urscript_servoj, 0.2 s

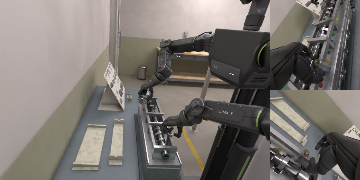R joints 65 60 -101 128 20 -71 94, 431 -207 1034, 1 0 -100, 99 -14 0, 14, tips 14 21 90, 14 58 91, 5 36 62, -9 34 55, -18 33 50. L joints 68 57 -107 125 33 -38 41, 392 117 1017, 0 0 -100, -65 76 0, 14, tips 14 -21 91, 14 -58 92, 5 -36 62, -8 -34 55, -18 -32 50. Torso joints 930. Base. Camera 679 625 1454, -19 -90 -40, -98 18 8
servoj([1.1340, 1.0515, -1.7609, 2.2325, 0.3442, -1.2450, 1.6416]) # right
rq_move(211) # right
set_thumb([0.014, 0.021, 0.090]) # right
set_index([0.014, 0.058, 0.091]) # right
set_middle([0.005, 0.036, 0.062]) # right
set_ring([-0.009, 0.034, 0.055]) # right
set_little([-0.018, 0.033, 0.050]) # right
servoj([1.1878, 0.9929, -1.8602, 2.1742, 0.5837, -0.6639, 0.7176]) # left
rq_move(211) # left
set_thumb([0.014, -0.021, 0.091]) # left
set_index([0.014, -0.058, 0.092]) # left
set_middle([0.005, -0.036, 0.062]) # left
set_ring([-0.008, -0.034, 0.055]) # left
set_little([-0.018, -0.032, 0.050]) # left
set_torso([0.930])
set_base([0.000, 0.000, 0.0000])

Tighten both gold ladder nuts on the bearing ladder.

rq_move(209) # right
set_thumb([0.013, 0.020, 0.090]) # right
set_little([-0.017, 0.032, 0.050]) # right
servoj([1.1881, 0.9930, -1.8606, 2.1744, 0.5840, -0.6638, 0.7166]) # left
rq_move(232) # left
set_thumb([0.014, -0.026, 0.091]) # left
set_index([0.015, -0.053, 0.092]) # left
set_middle([0.005, -0.037, 0.061]) # left
set_little([-0.017, -0.032, 0.049]) # left
set_base([0.000, 0.000, -0.0002])
